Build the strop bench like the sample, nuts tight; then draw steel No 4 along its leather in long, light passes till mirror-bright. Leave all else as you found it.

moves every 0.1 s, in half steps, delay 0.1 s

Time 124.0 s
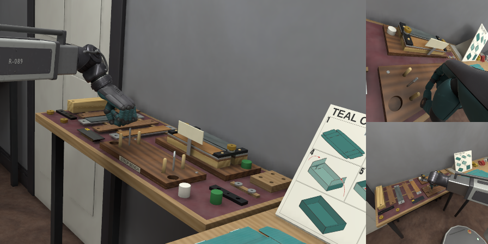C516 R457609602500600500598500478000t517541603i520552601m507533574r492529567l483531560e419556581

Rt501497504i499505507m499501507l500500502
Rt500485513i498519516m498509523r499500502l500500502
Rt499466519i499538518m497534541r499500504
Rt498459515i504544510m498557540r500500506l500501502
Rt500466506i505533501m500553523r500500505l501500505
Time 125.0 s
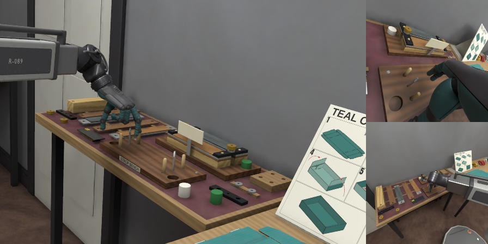C516 R457609602500600500598500478093t516490622i523604619m506603623r492532578l482532569e419556581

R509484490500496500500t499506500i500495502m500492500
R519470482500494500500t500509499i500493502m500489499l500500501
R536470466500488500500t500510500i500491503m500490500
R553480454500484500500t500510500i500490503m500490500
R570492444500480500500t500511500i500491502m500489500
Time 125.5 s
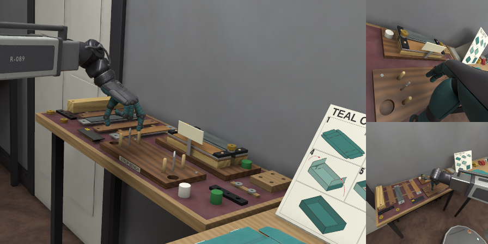C516 R462603596500600500599500485079t515500622i523595622m506592623r492532578l482532570e425551573

R581498440500478500500t500510500i500491501m500489500
R586502439500476500500t500509500i500491500m500489500
R588502440500476500500t500507500i500490500
R588502440500476498500t500506500i500490500m500495500
R586502437500476498500t500506500i500495500m500496500
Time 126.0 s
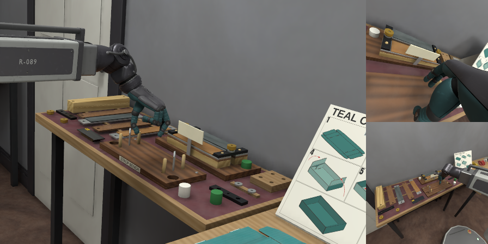C516 R484603581499600500600501507049t515514622i523580623m506577623r492532578l482532570e443551554

R581502432500476500500t500507500i500496500
R575502426500476500500t500499500i500497500m500497500r500499499
R568502420500476498500t500503499i500494500m500495499r500499497l501500498
R561502414500476498500t500498500i500499500m501500500r500499500l500500501
R554502409500476500500t500503500m500501500l500500501
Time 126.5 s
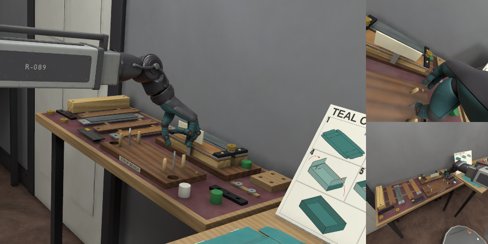C516 R504604561499600500596501529037t515519622i523572623m506571623r492531577l482532569e460551533

R549502405500476500500t500503500r500500501
R545502404500476498500m500501500
R545502406500476498500
R546504411498476500500
R546508419498478500500
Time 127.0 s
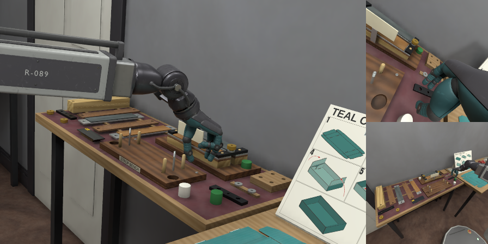C516 R516604536500600501587500550036t516522622i523573623m506573623r492531578l482532570e472552509

R542516434498482500500
R533524451498486500500
R522528471500490500500
R512524485
R505516495
